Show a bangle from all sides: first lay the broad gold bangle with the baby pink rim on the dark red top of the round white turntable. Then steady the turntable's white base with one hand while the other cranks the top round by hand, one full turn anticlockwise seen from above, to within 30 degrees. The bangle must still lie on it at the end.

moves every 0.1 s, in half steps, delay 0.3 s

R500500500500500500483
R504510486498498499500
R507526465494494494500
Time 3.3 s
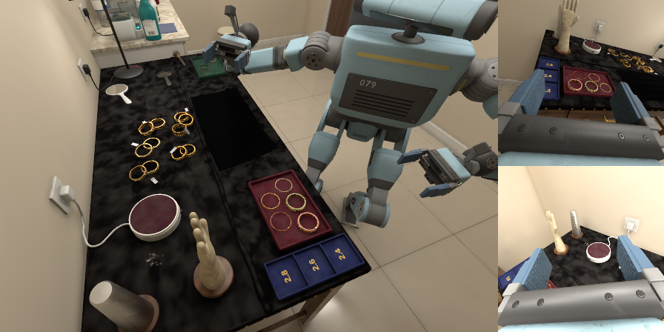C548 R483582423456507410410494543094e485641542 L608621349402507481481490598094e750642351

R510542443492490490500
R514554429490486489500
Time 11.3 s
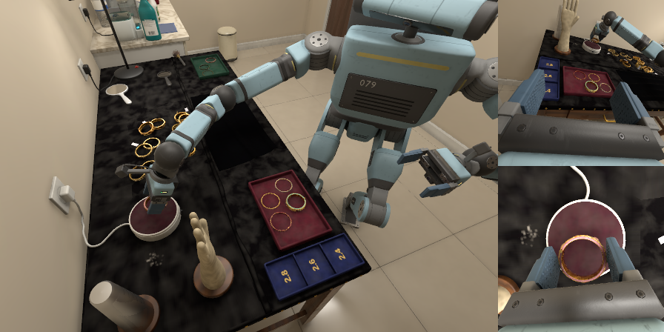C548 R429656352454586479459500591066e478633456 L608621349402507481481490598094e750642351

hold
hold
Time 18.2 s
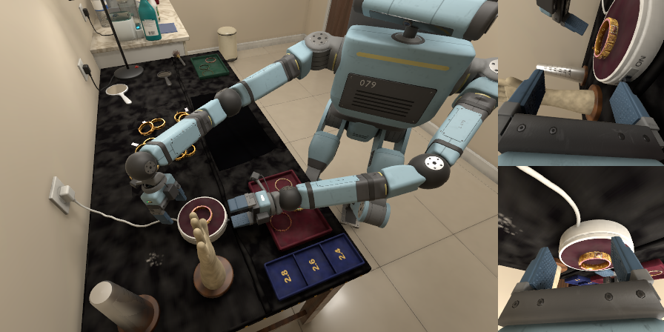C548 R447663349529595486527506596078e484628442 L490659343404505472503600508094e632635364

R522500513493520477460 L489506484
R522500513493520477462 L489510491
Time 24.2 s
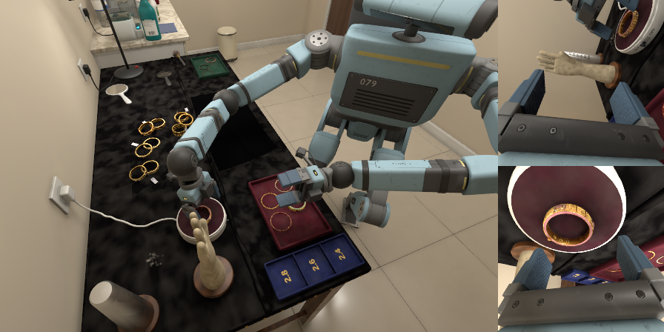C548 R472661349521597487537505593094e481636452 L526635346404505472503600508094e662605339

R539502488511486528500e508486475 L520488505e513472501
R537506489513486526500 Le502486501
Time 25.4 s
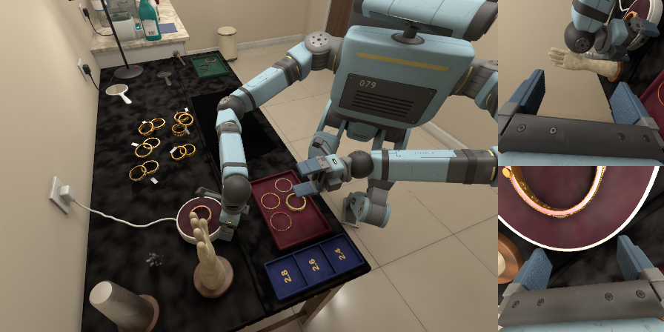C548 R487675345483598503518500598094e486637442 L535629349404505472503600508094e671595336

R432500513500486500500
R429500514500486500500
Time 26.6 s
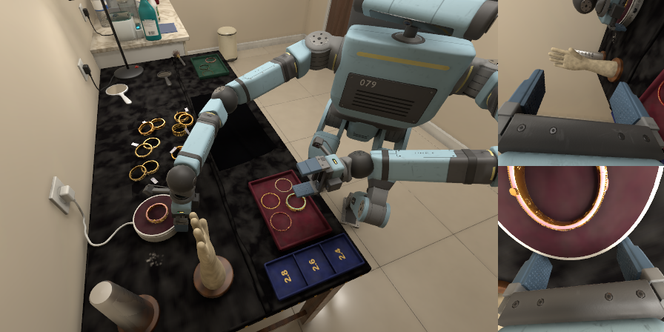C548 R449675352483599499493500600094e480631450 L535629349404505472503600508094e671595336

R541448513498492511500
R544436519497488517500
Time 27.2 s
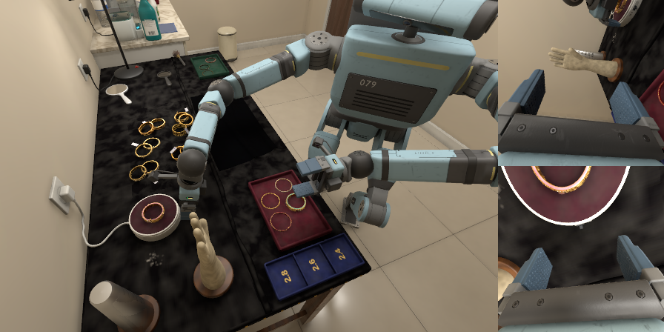C548 R457660357471596493482501598094e475627459 L535629349404505472503600508094e671595336

R529452515499490513500
R522462513498492511500e492480514
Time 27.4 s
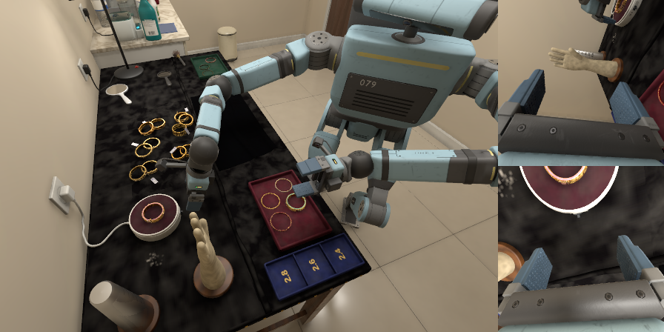C548 R460654359466594491478501598094e474626461 L535629349404505472503600508094e671595336

R514478508499494506500
hold
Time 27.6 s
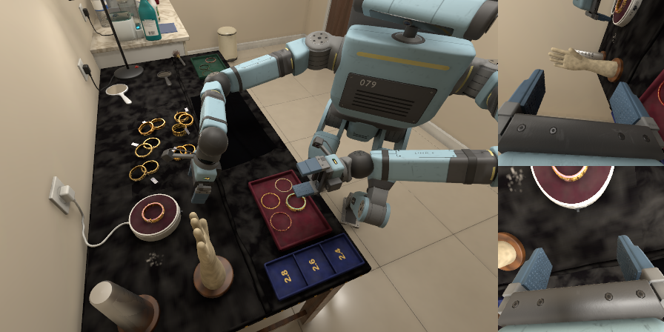C548 R464648361461591489474501597094e473624464 L535629349404505472503600508094e671595336

hold
hold
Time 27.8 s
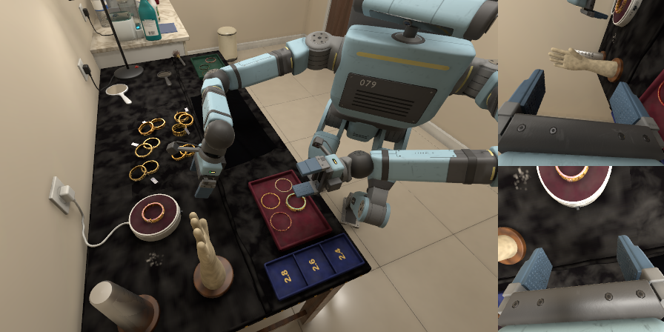C548 R466644362458590487471500596094e472621465 L535629349404505472503600508094e671595336

hold
hold
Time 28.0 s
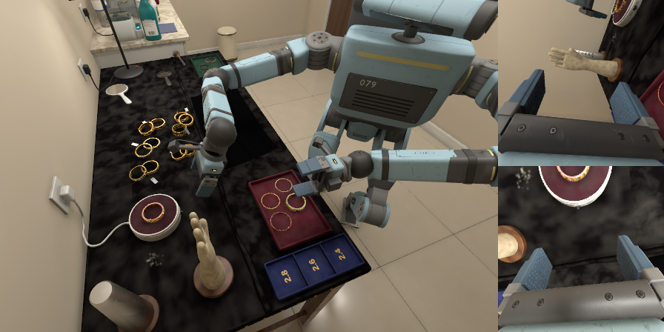C548 R466644362458590487470500596094e472621466 L535629349404505472503600508094e671595336

hold
hold
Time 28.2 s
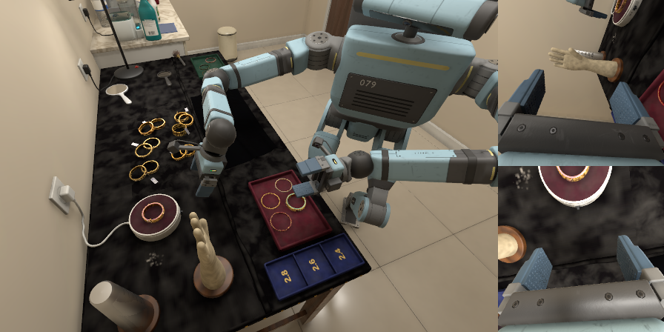C548 R466644362458590487471500596094e472621466 L535629349404505472503600508094e671595336

hold
hold
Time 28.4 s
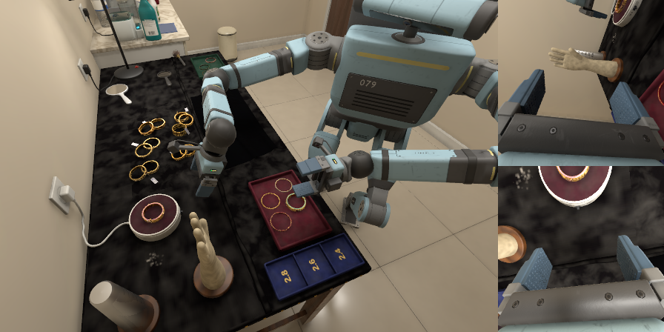C548 R466644362458590487471500596094e472621466 L535629349404505472503600508094e671595336

hold
hold
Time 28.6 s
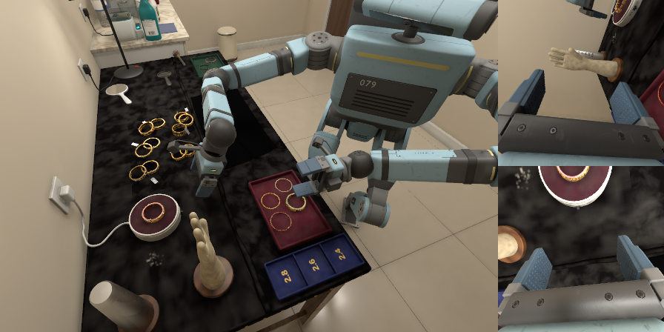C548 R466644362458590487471500596094e472621466 L535629349404505472503600508094e671595336

hold
hold
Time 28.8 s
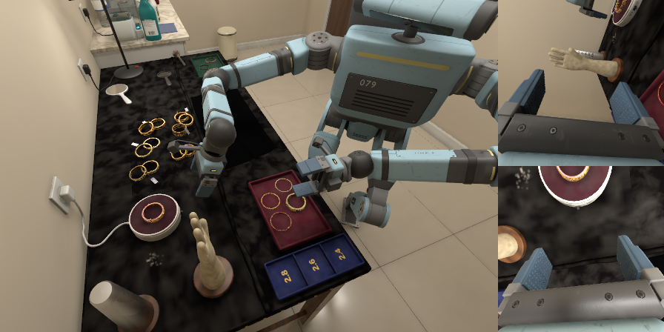C548 R466644362458590487471500596094e472621466 L535629349404505472503600508094e671595336

done
